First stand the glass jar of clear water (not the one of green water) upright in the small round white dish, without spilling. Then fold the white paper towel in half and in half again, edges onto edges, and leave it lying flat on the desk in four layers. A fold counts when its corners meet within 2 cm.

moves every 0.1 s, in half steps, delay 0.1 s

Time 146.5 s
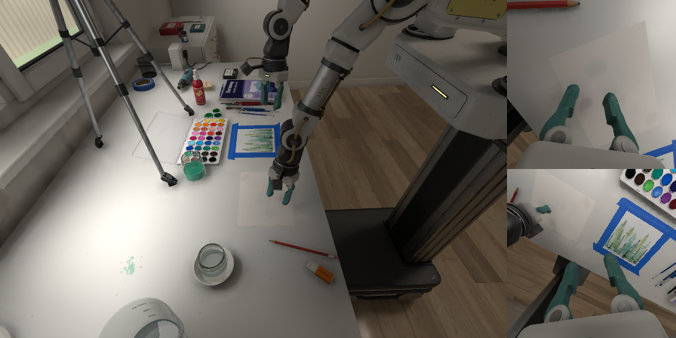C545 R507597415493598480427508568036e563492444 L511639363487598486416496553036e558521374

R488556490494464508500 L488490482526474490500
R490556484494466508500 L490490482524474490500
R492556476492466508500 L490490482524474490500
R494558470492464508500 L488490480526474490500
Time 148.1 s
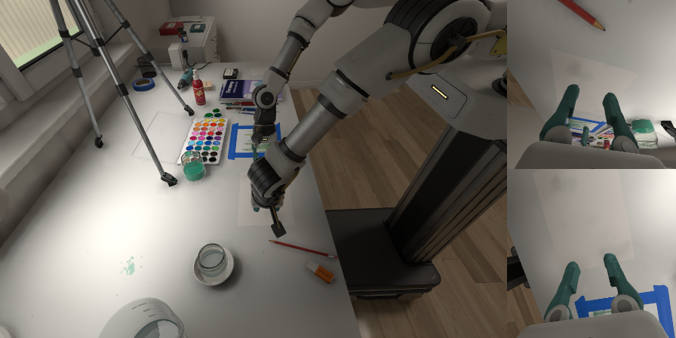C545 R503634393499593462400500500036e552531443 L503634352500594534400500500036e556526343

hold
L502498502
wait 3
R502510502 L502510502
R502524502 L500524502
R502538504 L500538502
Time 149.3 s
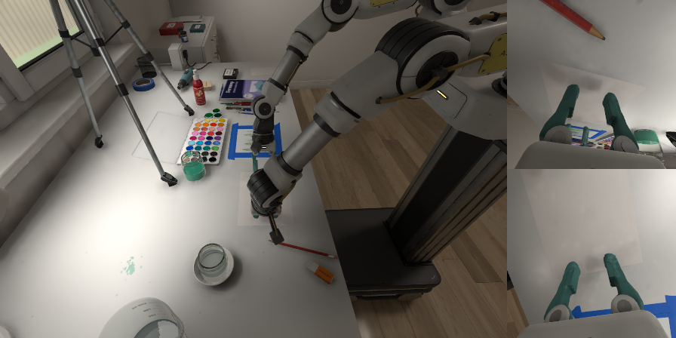C545 R503644394501593462400501500036e553542441 L503644352501594534400501500036e556538343

R504514502 L502514500
R502508502 L502508500
hold
hold
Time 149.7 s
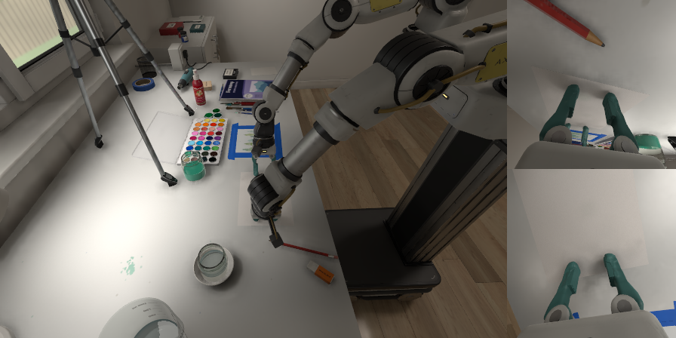C545 R503646394500593462400500500036e554544441 L503646352500594534400500500036e556540344

hold
R502504500500500500490 L502506500500500500490
R502504500500500500490 L502506500500500500490
R502504500500500500490 L502506500500500500490
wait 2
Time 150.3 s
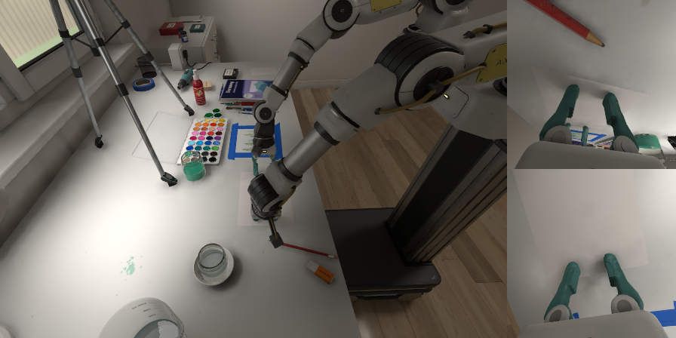C545 R503646394500593462400500500034e554544441 L503646352500594534400500500034e557540343

R502504500502500500490 L504506502500500500490
R502504500502500500490 L504506502500500500490
R502504500500500500490 L504506500500500500490
R502504500500500498490
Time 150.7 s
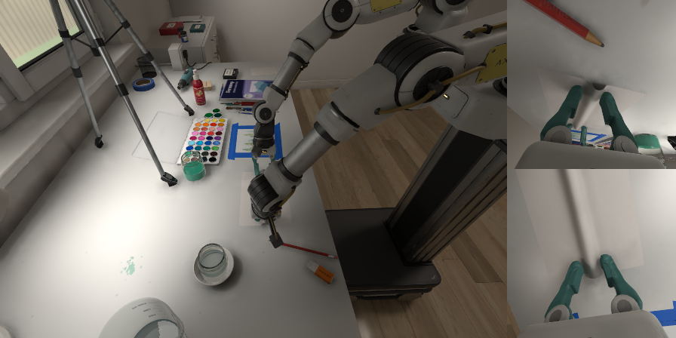C545 R503646394500593463400500500016e554544441 L503646352500594535400500500025e557540343

R504504502500500498492 L504504502500500500491
R504504502500500500492 L504504502500500500492
R504504502500500500492 L502502500500500500495
L502502500
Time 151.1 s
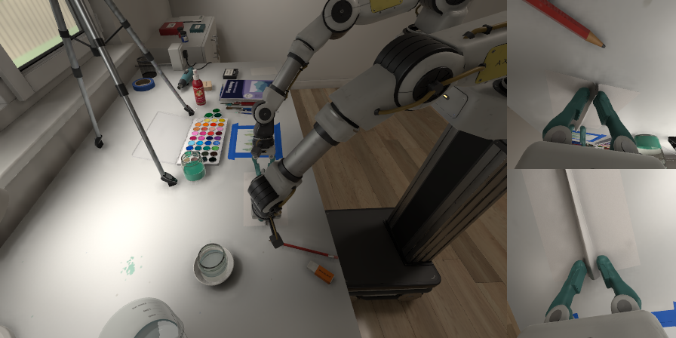C545 R503646394500593462400500500012e554544441 L503646352500594535400500500003e557540343

R502502500500500500495
hold
hold
hold
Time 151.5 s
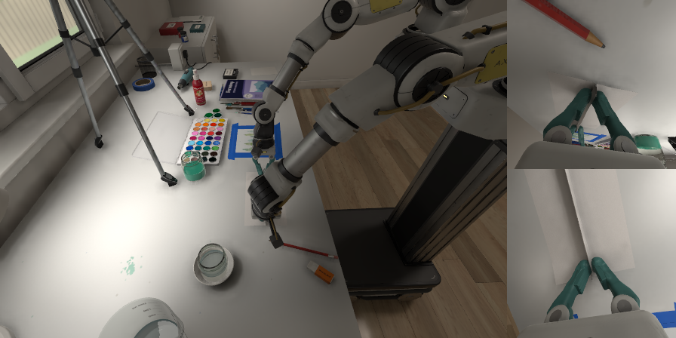C545 R503646394500593462400500500001e554544441 L503646352500594535400500500002e557540343

R504500502
hold
hold
hold
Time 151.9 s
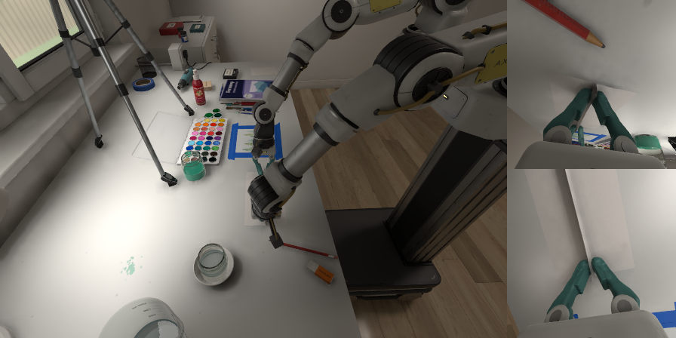C545 R503646394500593462400500500001e554544441 L503646352500594535400500500002e557540343

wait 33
R502488500500500504500 L502490500500500506500
R500474500500500510500 L500476500500500512500
R496460502500500520500 L498460500500500520500
R494454502500500526500 L494452500500500530500
R490456502502500532500 L490456502500500536500
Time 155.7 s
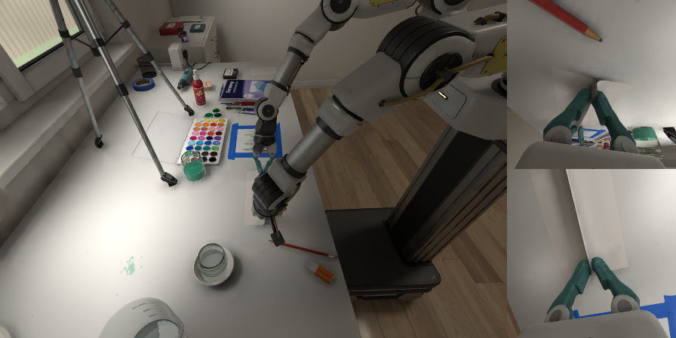C545 R502642394493592462400493500001e552537443 L502642352493594535400492500002e556533341

R486462500502500534500 L488464500500500538500
R484468500500500536500 L486468500502500538500
R482470500500500536500 L484470500502500538500
R484470502500500536500 L482470502502500538500
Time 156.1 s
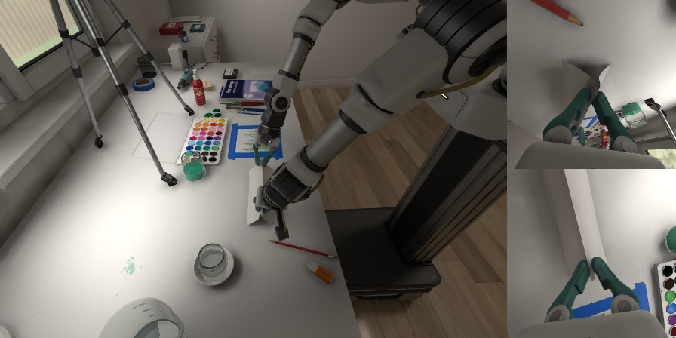C545 R500634394472588463405470500001e552526443 L500635352469588534406466500002e560523329

R484470500500500536500 L484470502502500538500
R484474500500500536500 L484472502502500538500
R486478500500500536500 L484476500502500540500
R486482502500500536500 L484484500502500540500
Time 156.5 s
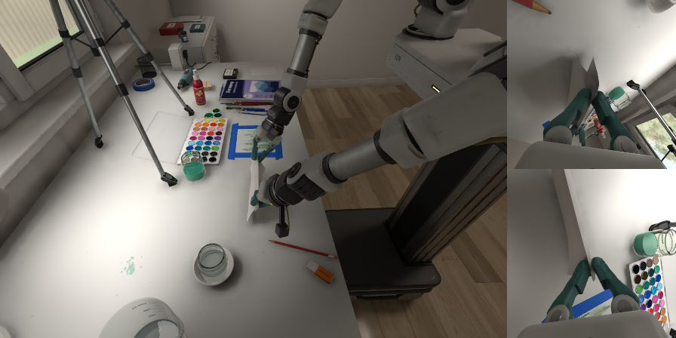C545 R495628394448577462417444500001e553520437 L496628352444575534420440501002e574534307

R488488502502500534500 L486488500502500538500
R492494502502500526500 L490492502502498530500
R494496502500502518500 L496496502502498522500
R498496502500502510500 L500498504500500512500
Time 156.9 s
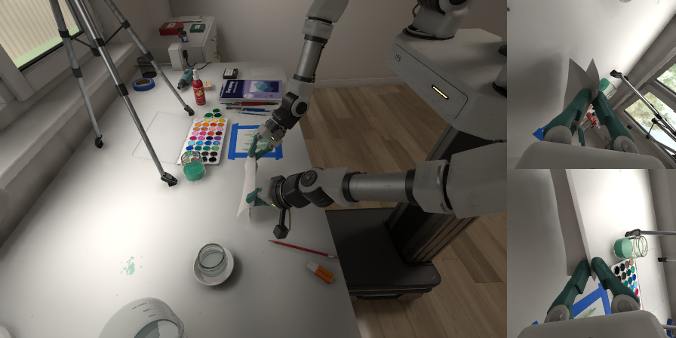C545 R493626394433565462431428499001e553521433 L493626352428560534436423500002e586551301

R500496502500500504500
R502498502
hold
hold
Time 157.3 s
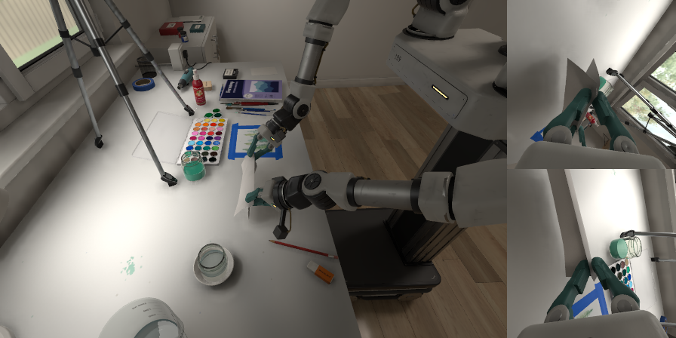C545 R493626394431562463433426500001e553522433 L492626352426558534439421500002e587553301

hold
hold
hold
L502498500
